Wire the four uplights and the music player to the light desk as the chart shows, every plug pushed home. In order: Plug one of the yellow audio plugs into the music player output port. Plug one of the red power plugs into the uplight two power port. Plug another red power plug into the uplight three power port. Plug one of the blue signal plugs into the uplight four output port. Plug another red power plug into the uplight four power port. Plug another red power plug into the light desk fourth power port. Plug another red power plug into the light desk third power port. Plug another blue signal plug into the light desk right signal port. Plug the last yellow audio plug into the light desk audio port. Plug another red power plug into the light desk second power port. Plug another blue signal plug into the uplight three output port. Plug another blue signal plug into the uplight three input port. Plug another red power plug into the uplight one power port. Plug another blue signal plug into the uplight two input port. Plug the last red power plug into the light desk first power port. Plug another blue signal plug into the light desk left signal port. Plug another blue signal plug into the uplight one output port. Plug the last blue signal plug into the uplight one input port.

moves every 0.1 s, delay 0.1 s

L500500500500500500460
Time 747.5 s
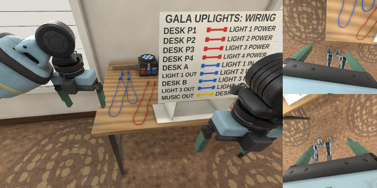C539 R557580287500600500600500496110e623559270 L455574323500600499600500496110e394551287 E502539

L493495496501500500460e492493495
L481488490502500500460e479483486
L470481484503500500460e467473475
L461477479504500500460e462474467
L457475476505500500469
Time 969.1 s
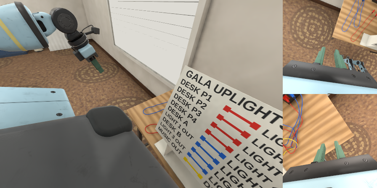C540 R644600147533594507520500402030e561573101 L454567373527594521561500421030e384525313 E552540

B503540441
B503540441
B503541439
B502541440
B502539442
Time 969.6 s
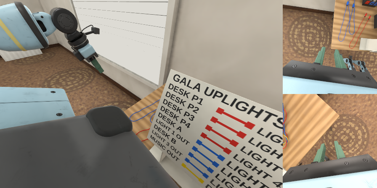C540 R644600147533594507520500402030e561572101 L454567373527594521561500421030e384525313 E552540

B502539442
B502538442
B502537444
B502537446
B502536448
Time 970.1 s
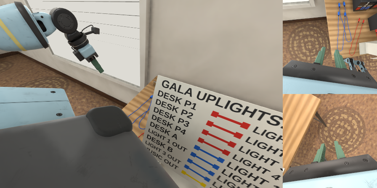C540 R644600147533594507520500402030e561572101 L454567373527594521561500421030e384525313 E552540

B502534450
B502532452
B502531454
B501529457
B501527460
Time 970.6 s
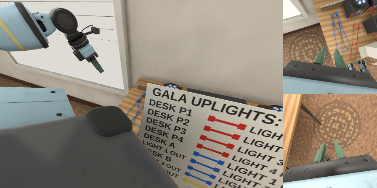C540 R644600147533594507520500402030e562572101 L454567373527594521561500421030e384525312 E552540

B501525463
B501523466
B500520470
B500518474
B500516477
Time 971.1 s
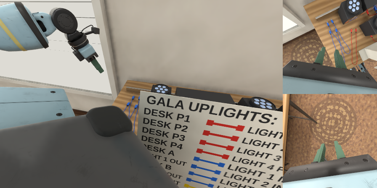C540 R644599147533594507520500402030e563572101 L454567373527594521561500421030e384525310 E552540

B501513480
B501510484
B500508488
B500505492
B500503496
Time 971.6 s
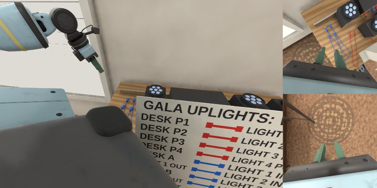C540 R644600147533594507520500402030e564572101 L454567373527594521561500421030e383525309 E552540

hold
hold
hold
hold
hold
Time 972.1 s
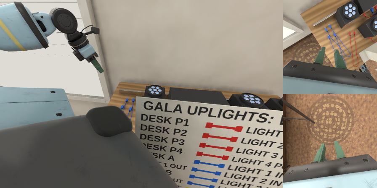C540 R644600147533594507520500402030e565572101 L454567373527594521561500421030e383525309 E552540

L509509498500498500497
L519520495500496500500
L528529492499495501500
L532534491499494501500
L534536491500494501500
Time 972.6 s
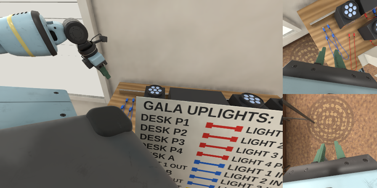C540 R644600147533594507520500402030e565572101 L464579370524594522567500426027e387525315 E552540

L535536490500493500500
L535535490499493500500
L535535490499493500500
L534535491500494500500
L535536491500494500500
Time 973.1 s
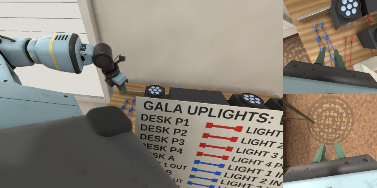C540 R644600147533594507520500402030e565572101 L483598365521595524575500434027e398533332 E552540

L535536490499493500500
L535535490499493501500
L535536491500493501500
L535537491500493500500
L534536490499493500500e538542515
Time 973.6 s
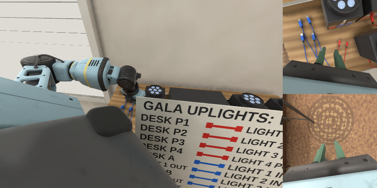C540 R644600147533594507520500402030e565572101 L502618359517595525583500444027e416557347 E552540

L533533490499494500500e537537511
L528527492500495500500
L520520494500496500500
L510511497
L503504499
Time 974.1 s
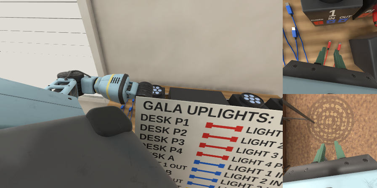C540 R644599147533594507520500402030e564572101 L514631356514596525587500451027e430571350 E552540

hold
hold
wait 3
L500513504500501500500
L501526507
L501533507500501500500
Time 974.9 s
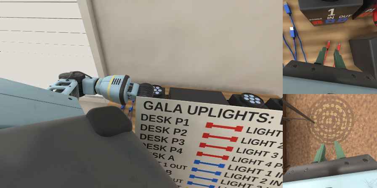C540 R644599147533594507520500402030e565572101 L515632356515596525587500451027e430572350 E552540

L501531506500502500500
L501525503
L500515501
L500506500
L500502500
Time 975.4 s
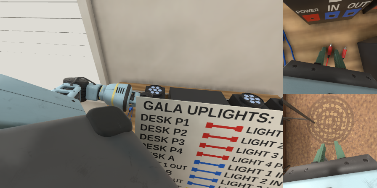C540 R644599147533594507520500402030e565572101 L515647358515596525586500449027e432577349 E552540

hold
hold
L500502500500500500473
hold
hold
hold
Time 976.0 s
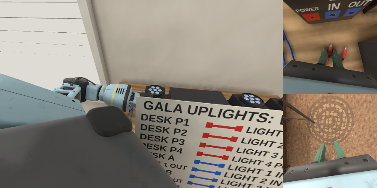C540 R644599147533594507520500402030e565572101 L515647359515596525586500449011e432577349 E552540

hold
hold
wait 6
L499490501500499500500
L498479502500498500500
L497470506500494500500
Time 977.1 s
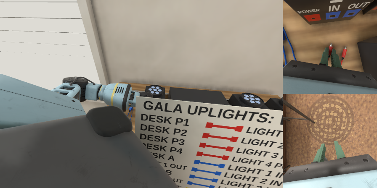C540 R644599147533594507520500402030e565572101 L514642359515596526587500450010e431575349 E552540

L495470510500490500500
L494470514500488500500
L494474516500487500500
L494475517500486500500e501489503
L494475516500486500500
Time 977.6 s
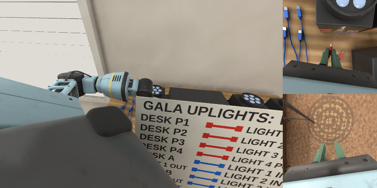C540 R644599147533594507520500402030e565572101 L512629365510596528595500468010e430571350 E552540

L495478513500488500500
L496484510499491500500
L498491506500495500500
hold
L500500500
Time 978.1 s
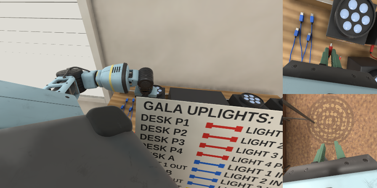C540 R644600147533594507520500402030e565572101 L510620371505596529599500484010e430568351 E552540

hold
hold
L500512501
L501524502
L501532503500500501500
L501535504
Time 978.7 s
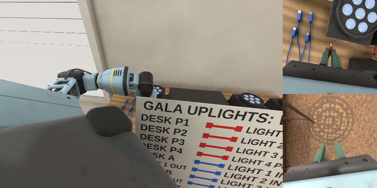C540 R644600147533594507520500402030e565572101 L510629372504596529599500484010e431571351 E552540

L501531506
L501523507
L501512507
L501503505
L501499505
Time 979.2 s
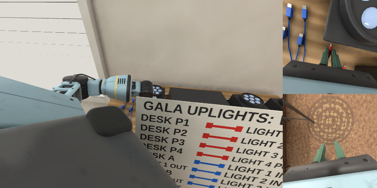C540 R644600147533594507520500402030e565572101 L511639375504596529599501484010e433575350 E552540

L501500506
hold
hold
hold
L501500505
L501500508
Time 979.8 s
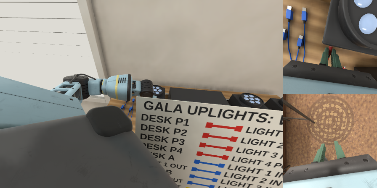C540 R644600147533594507520500402030e565572101 L511639376504596529599501484010e433575350 E552540

L501500510500500500500
L502500511
hold
hold
L500500502
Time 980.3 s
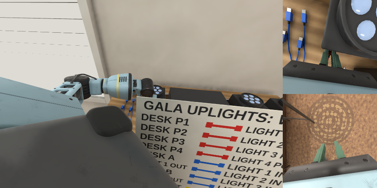C540 R644600147533594507520500402030e565573101 L511639378503596527599501484010e434575351 E552540

L500500498
L500500497
hold
hold
L500500499499500500514
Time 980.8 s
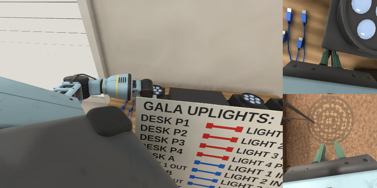C540 R644600147533594507520500402030e565572101 L511639377504596529599501484010e433575350 E552540

L500500500499500500512
hold
L500498500
L496488497
L489478494
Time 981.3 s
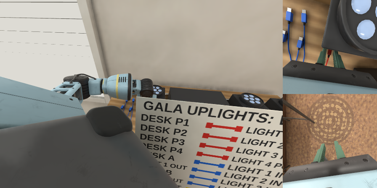C540 R644600147533594507520500402030e565572101 L511638377504596528599501484022e433575350 E552540

L473479493
L459486496499499500500
L456493510498497500500
L463497526497496500508
L475500540497495500500
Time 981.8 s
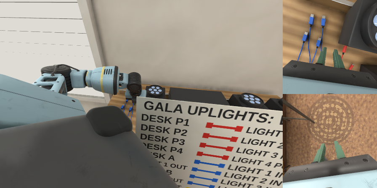C540 R644600147533594507520500402030e565572101 L492630381503596526599500488028e418561347 E552540

L487502546498494500500
L493503541498495500500e512507505
L495502529499496500500e510505504
L498500516e505502502
hold
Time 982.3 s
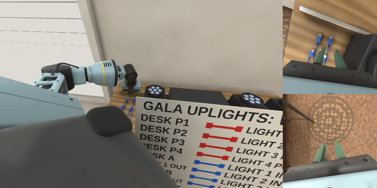C540 R644600147533594507520500402030e565572101 L488631398501597524600500496030e421562349 E552540

hold
hold
hold
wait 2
L500513505500499500500
L499526510
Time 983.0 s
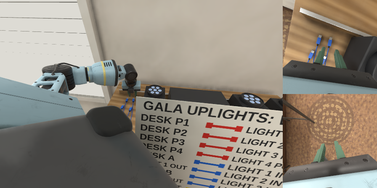C540 R644600147533594507520500402030e565572101 L488631399501597524600500496030e421562349 E552540

L500534510499499501500
L500533508
L500527504
L500516502
L500507501
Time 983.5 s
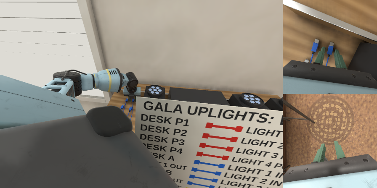C540 R644600147533594507520500402030e565572101 L487647403500597524600501497030e426570349 E552540

hold
hold
hold
L500502500500500500470
hold
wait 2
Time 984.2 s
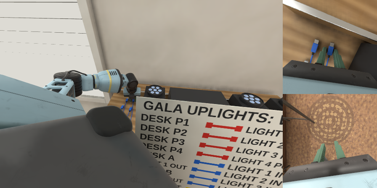C540 R644600147533594507520500402030e565572101 L487647403500597524600500497017e426570349 E552540

hold
hold
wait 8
L500489497
L499476492
L497465483
